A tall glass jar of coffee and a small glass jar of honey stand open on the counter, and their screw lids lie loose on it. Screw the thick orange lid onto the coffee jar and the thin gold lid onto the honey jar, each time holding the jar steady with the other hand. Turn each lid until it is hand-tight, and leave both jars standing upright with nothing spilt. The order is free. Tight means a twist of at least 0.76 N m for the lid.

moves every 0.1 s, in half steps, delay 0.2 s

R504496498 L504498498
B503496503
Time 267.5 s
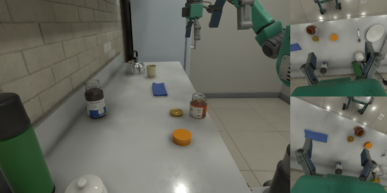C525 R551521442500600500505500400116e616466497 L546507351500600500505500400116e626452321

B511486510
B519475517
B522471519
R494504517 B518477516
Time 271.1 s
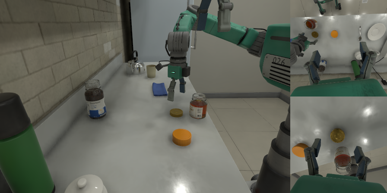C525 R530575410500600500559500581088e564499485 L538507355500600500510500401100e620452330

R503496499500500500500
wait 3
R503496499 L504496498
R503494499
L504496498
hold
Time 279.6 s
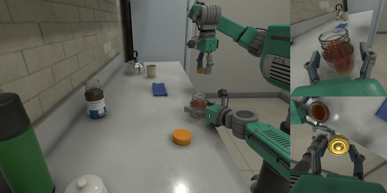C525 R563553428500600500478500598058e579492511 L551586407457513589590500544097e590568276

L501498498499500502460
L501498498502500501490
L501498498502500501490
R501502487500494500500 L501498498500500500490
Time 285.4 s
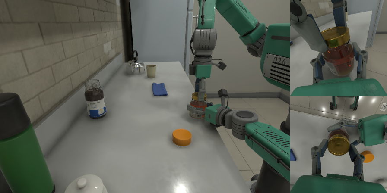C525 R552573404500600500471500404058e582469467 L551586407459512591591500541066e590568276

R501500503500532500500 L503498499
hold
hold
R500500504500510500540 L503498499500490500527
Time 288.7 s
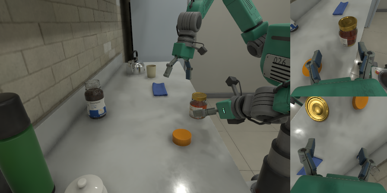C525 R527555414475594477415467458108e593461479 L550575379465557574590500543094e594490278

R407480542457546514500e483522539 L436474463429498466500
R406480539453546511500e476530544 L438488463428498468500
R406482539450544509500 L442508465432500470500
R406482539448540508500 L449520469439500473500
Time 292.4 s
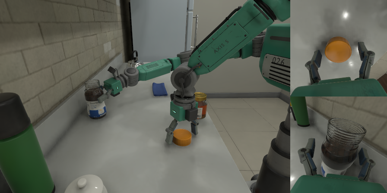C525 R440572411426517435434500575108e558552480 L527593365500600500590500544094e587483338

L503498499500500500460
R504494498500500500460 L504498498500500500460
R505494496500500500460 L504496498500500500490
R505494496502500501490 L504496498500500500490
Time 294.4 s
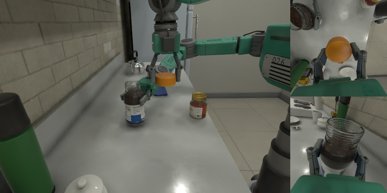C525 R489569390446517417416500555078e563539503 L511542373501600500600499503062e589480338

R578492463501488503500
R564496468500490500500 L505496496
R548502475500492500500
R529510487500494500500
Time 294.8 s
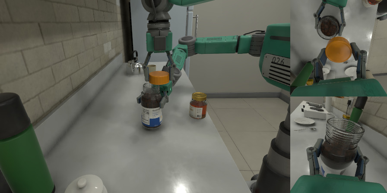C525 R504569383453517413412500547078e563536504 L509542375500600500600500499062e588482339

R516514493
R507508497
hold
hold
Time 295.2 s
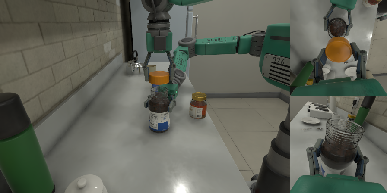C525 R508572381456517412411500545078e564539504 L509542375500600500600500499062e587482339

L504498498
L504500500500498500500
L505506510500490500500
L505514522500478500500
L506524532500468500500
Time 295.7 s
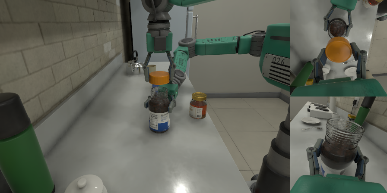C525 R508572381456517412411500545078e564539504 L509543376500600500600500502062e587483340

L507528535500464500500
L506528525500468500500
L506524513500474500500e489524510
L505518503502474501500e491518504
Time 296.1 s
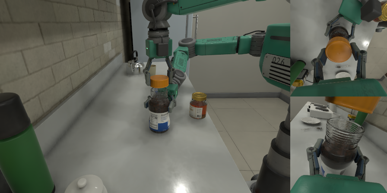C525 R508572381456517412411500545078e564539504 L509549383501600500596500527062e587486346

L504510498502472501500e493514503
L505508496500470500500
L504508498500466500500
L504506498500464500500e492514502
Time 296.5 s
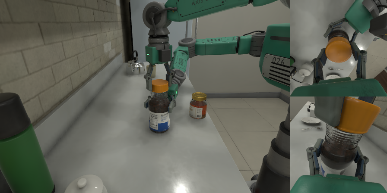C525 R508572381456517412411500545078e564539504 L510553383500600500589500546062e586487347

L504502498499466502500
L504498498500480500500e492516498
L505496499500494500500
hold
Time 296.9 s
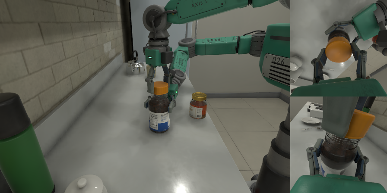C525 R508572381456517412411500545078e564539504 L510554384500600500576500565062e586488347

hold
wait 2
L505498496
hold
hold
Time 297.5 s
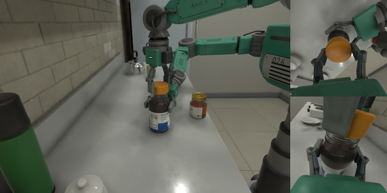C525 R508572381456517412411500545078e564539504 L510554383500600500576500565062e586488346

hold
L505506499
L505514499
L504518498
L504516498500506500500
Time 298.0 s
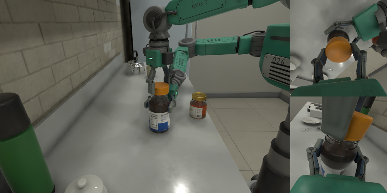C525 R508572381456517412411500545078e564539504 L510556384500600500576500565062e586488346

L505510496500544500500
L507506497501588498500
L505506496501608498500e480522479
L504506498501612498500
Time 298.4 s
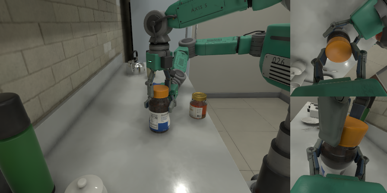C525 R508572381456517412411500545078e563539504 L510558383500600500593500538062e585488345

L507506497501612498500
L507506497501610498500
L507506497501612498500e480526483
L505506499499612497500
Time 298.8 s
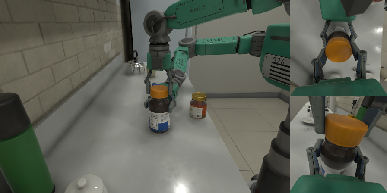C525 R508572381456517412411500545078e564539504 L510558383499600500591501458062e583490340

L507504497499610497500
L507504497499612497500
L507504497499612497500e482530487
L507504497499612497500
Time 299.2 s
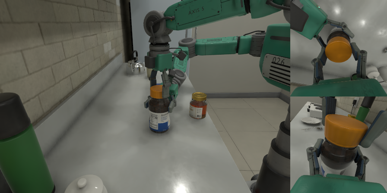C525 R508572381456517412411500545078e564539504 L510558384499600500530500405062e581492337

L507504497499612497500
L507504497499610497500
L507504497499612497500
L507502497499612497500e486532496
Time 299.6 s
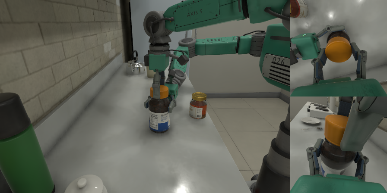C525 R508572381456517412411500545078e564539504 L510558384499600500450500413062e579495333

L507502497499612497500
L506502494499610497500
L508502495498612499500
L507502497498612499500e488528500
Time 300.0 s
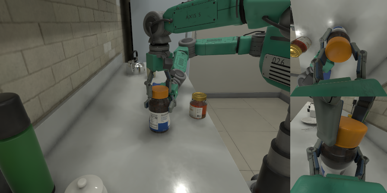C525 R508572381456517412411500545078e564539504 L510558384499600501403500477062e578498331

L505502496497612498500
L505502496499612497500
L505500496498612499500
L505500496498604499500
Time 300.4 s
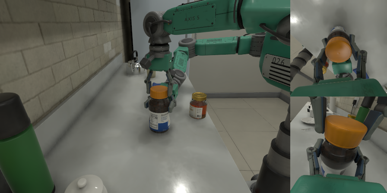C525 R508572381455517412411501545078e564539504 L510558384500600501417499556062e576501329

L505500496498568499500e492520505
R503498495 L508500495498534499500
R503496495500488500490
R503496495500488500490
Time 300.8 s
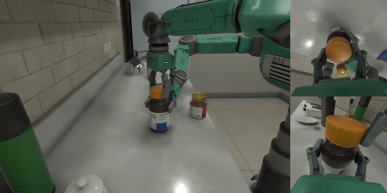C525 R508572381451517414413499550079e563536503 L509558383500600501449499586062e576502328

R503496495500488500490
hold
hold
hold
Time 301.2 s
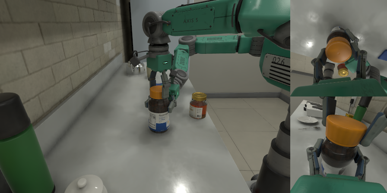C525 R508572382452517414413499549078e563536503 L509558383500600501450499586062e576502328

hold
R502496492498490499529 L508500498498512499517
hold
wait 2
R503496495500490500500
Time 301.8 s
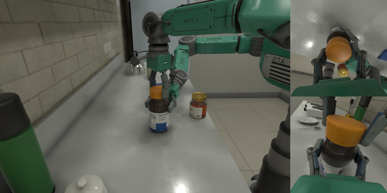C525 R508572382452517414413500549079e563537503 L509558383500600501450499587062e576502328

hold
R509494508 L505484499
R517492522 L504462498
R528490543 L510438492
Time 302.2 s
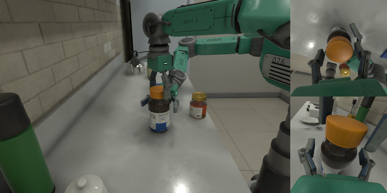C525 R508572381455517412411500545108e564539505 L510558383500600500454500589079e576502328

R535488561 L520418479
R541480572 L533416461
R541468572 L550430441e519458430
R537456562 L557444429
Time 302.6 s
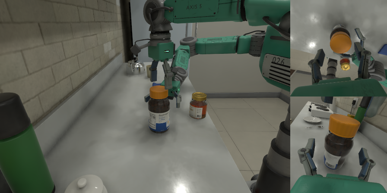C525 R514571392456517412411500545108e571537517 L512545381500600500454500589079e579493324

R530446551 L556450426
R524448538 L549458438
R518458525 L536470456
R509474512 L520482475
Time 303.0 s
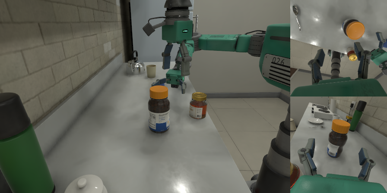C525 R521561406456517412411499545108e581530529 L523533367500600500455500589079e586484306

R502488504 L509492489
hold
hold
hold
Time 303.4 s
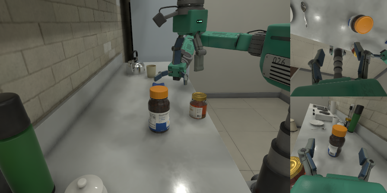C525 R522557409456517412411500545108e582528530 L527530362500600500454500589079e588483303

hold
hold
hold
hold
